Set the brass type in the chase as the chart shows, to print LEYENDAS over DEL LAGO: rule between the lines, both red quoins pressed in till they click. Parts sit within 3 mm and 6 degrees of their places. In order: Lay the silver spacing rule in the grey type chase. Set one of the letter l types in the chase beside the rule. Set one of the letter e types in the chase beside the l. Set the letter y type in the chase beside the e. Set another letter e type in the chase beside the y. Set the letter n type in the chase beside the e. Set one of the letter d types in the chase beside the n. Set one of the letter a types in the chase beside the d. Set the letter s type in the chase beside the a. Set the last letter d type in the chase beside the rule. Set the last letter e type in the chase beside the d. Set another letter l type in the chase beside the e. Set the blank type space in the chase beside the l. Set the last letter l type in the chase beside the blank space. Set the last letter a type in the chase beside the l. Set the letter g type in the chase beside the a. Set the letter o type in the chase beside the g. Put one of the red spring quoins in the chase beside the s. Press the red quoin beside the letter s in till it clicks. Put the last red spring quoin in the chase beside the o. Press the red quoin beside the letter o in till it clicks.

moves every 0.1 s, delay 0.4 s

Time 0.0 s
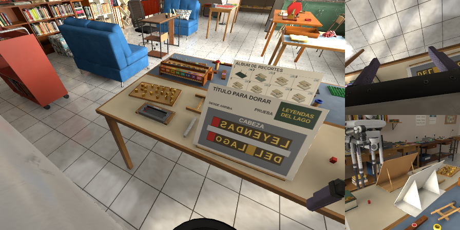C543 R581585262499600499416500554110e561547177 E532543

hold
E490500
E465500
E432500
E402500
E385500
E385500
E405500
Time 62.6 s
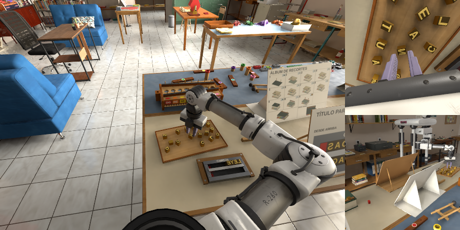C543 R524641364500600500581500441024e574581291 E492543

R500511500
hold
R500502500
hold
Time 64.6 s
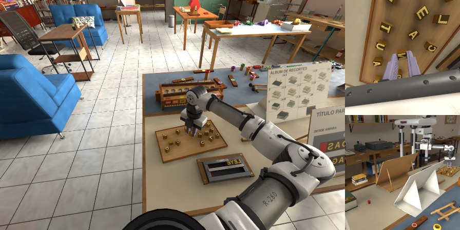C543 R524640364499600500578501438020e575581290 E492543

R525498470499519500500e514499464
R526499470499519500500e512499463
R526501470499519500500e510500463
R525500470500519500500e509500460
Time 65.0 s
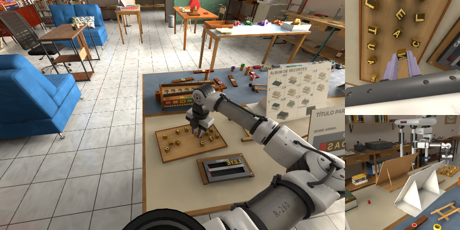C543 R530636357500600501569501428020e579579281 E492543

R525500470500519500500e507500460
R524500471499518500500e505498462
R522501474499515500500
R519502478500512500500
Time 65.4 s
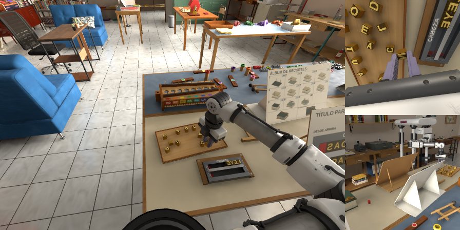C543 R541636343500600500546500411020e584579265 E492543

R514503484500508500500
R510505489
R505509494499501500500
R501511498
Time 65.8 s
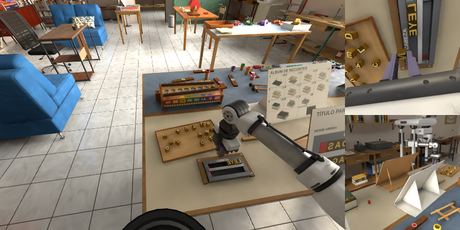C543 R550635331500600500521500402020e586578249 E492543

R500507500
hold
hold
R500502500501500499500
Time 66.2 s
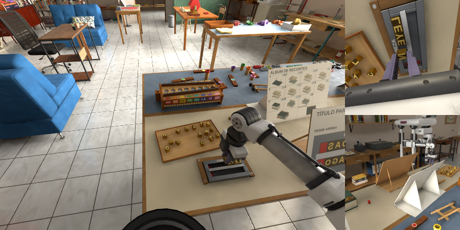C543 R555637326500600500514500401020e586579242 E492543

R500505500
R500509499
R500511498
R501510498
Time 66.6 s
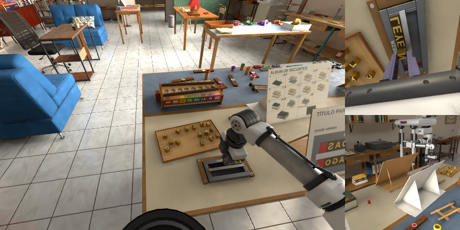C543 R555639326500600500514500401020e586580242 E492543

R501508500
R501505500
R501503500
hold
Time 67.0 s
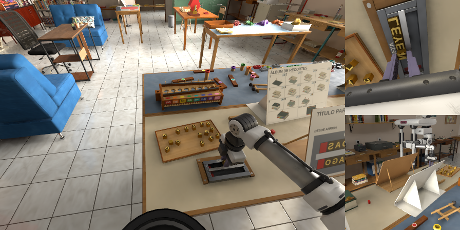C543 R555643325500600501514500401020e586582241 E492543

hold
hold
R500500500500500500510
R500500500500500500504
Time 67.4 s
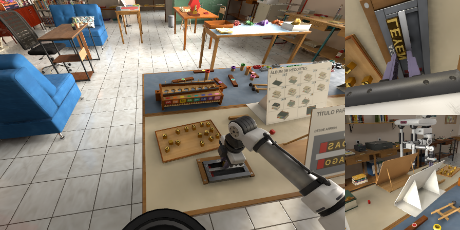C543 R555645325500600501514501401020e586584241 E492543

hold
hold
hold
hold
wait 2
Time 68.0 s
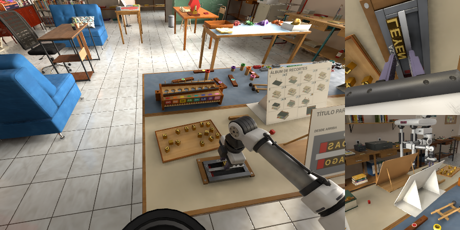C543 R555645325500600501514501401030e586584241 E492543

hold
R500491500
R498481501500501500500
R490474503500505500500
R480473506500510500500
R470478509500515500500
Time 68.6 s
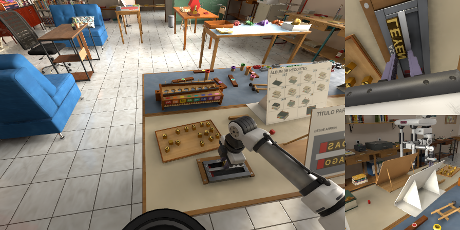C543 R555645325500600501514501401024e586584241 E492543

R463485511500518501500
R459491513500519501500e497490534
R458494513500519501500
R458496513500519501500
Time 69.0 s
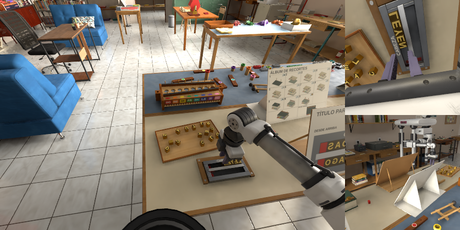C543 R552637326500600501509501400024e586580244 E492543

R458498513500519501500
R457501512499519501500
R457501512500519500500e487494541
R458502513500519500500e485492540
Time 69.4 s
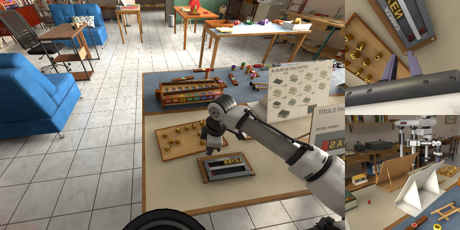C543 R534628332500600500479501402024e585573258 E492543

R458503513500519501500e482494540
R460506512500518501500
R464509510500516501500
R473514508500510501500
